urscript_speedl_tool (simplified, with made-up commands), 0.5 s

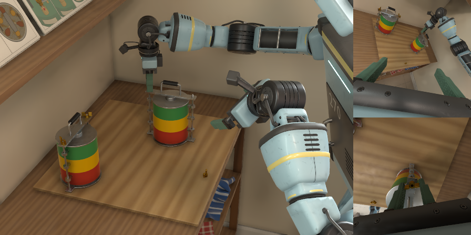R -93 866 1610, -1 100 1, -10 -1 100, 31. L 132 636 1074, -37 55 75, 68 -38 62, 110. Base. Camera 1074, 0 53 85, 100 0 0

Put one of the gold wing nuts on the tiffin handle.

right: speedl(in_tool([0.003, -0.002, -0.001, 0.00, 0.01, 2.04]), a=5)
right: rq_move(255)
left: speedl(in_tool([0.000, 0.000, 0.000, 0.00, 0.00, 0.00]), a=5)
left: rq_move(0)
set_base([0.000, 0.000, 0.000])
